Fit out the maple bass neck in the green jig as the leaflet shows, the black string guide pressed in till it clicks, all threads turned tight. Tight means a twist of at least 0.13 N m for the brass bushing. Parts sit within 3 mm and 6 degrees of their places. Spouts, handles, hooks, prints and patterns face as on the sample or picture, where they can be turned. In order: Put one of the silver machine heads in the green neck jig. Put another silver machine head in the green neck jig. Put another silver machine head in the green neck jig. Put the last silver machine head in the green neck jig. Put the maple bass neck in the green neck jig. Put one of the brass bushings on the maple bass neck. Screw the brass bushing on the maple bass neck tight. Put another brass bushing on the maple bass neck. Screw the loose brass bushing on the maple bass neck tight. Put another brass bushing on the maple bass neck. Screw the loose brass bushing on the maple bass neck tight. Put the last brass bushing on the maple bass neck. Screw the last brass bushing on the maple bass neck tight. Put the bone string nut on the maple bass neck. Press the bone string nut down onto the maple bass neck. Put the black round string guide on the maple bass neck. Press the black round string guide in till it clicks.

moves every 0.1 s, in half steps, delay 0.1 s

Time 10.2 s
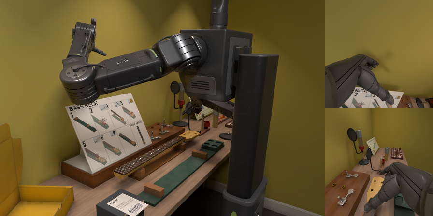C514 R540590599450576540563500578060t513489603i513588604m505537562r492534556l482533550e610574524 L428514535541546579591477466080t513510603i518411604m503411605r489410602l476412586e446527429

R481518507t500507501i500492501
R470528510t500512501i500488501
R464532511t500512501i500488500
R462536512i500489500
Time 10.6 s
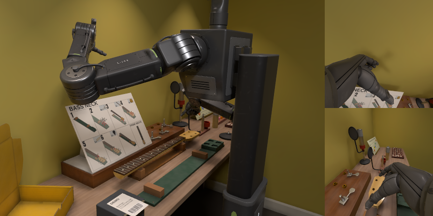C514 R537592600450576540563500578051t513495604i513579606m505537562r492534556l482533550e608575525 L428514535541546579591477466080t513510603i518411604m503411605r489410602l476412586e446527429

R459538510t500504499i500490500
R459538510t500503498i500495500
R459538510t500508499i500496500e466514519
R460536512t500503500i500499500e466514521
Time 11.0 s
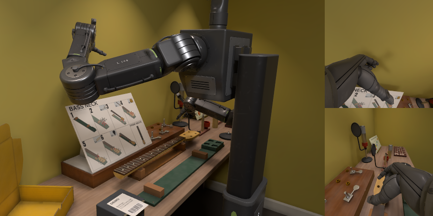C514 R530599602450576541563500578034t513505605i513567606m505537562r492534556l482533550e602577526 L428514535541546579591477466080t513510603i518411604m503411605r489410602l476412586e446527429

R460536512500498500500t500510500i501486498m500500499r500500499l500500499
R460536512t500501500i500499500m500499500r501500500l501500500
R459536510t500503500i500498500r501500500
R459536510i499506501r500500501
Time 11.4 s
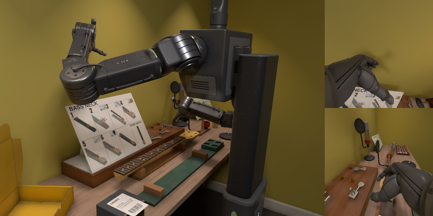C514 R524605604450577540563500578024t513512605i513561605m505536562r492534555l482533550e597579529 L428514535541546579591477466080t513510603i518411604m503411605r489410602l476412586e446527429

R461536510500500500500t500502500r499500500
R462534512
R468530510
R477522506
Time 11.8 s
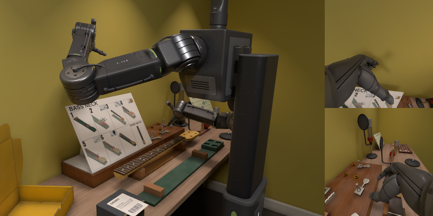C514 R518610606450577540563500578024t513513605i513565606m505536562r492534556l483533550e591581531 L428514535541546579591477466080t513510603i518411604m503411605r489410602l476412586e446527429

R488512503
hold
hold
hold
hold
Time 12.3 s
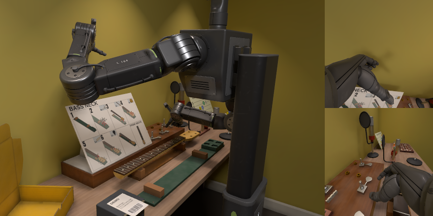C514 R515612607450577540563500578024t513514605i513565606m505536562r491534556l483533550e588581532 L428514535541546579591477466080t513510603i518411604m503411605r489410602l476412586e446527429

R496512507
R488524518
R478540526500502500500
R474550534e463504534
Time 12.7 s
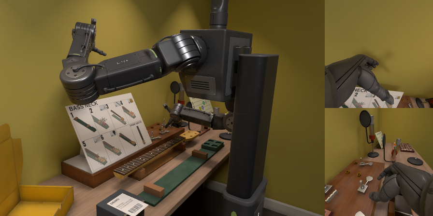C514 R514615608450577540563500578024t513514605i513565606m505536562r491534556l483533550e587582533 L428514535541546579591477466080t513510603i518411604m503411605r489410602l476412586e446527429

R473550532e470504545
R476544527e480502553
R481534521e483500546
R484528519e482498536
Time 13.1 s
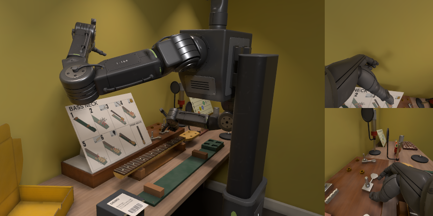C514 R509622613450577541563500577024t513514605i513565606m505536562r491534556l483533550e582582538 L428514535541546579591477466080t513510603i518411604m503411605r489410602l476412586e446527429

R486526516e483498529
R487524514e485498529
Re489500521
hold
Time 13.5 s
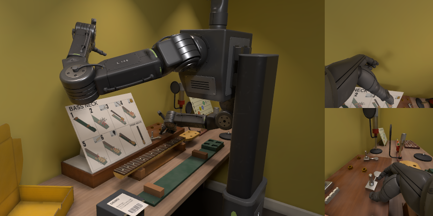C514 R507626615450577541563500577024t513514605i513565606m505536562r491534556l483533550e580582543 L428514535541546579591477466080t513510603i518411604m503411605r489410602l476412586e446527428

R500502502
hold
R502500500
hold
Rt500503500i500495500
Rt500505500i500493500
